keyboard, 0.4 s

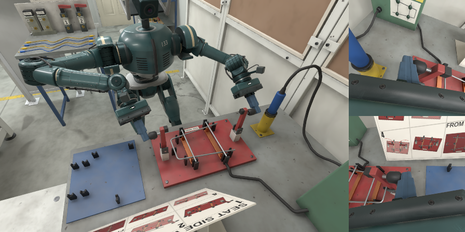R -97 474 375, 45 57 -68, -83 0 -55, 0. L 326 470 509, 37 57 -74, -89 0 -45, 0. Base. Camera 635, 0 70 71, 100 0 0

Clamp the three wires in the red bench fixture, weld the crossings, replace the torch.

R> d54 r19 w15 q3 L> a53 r17 s16 e7
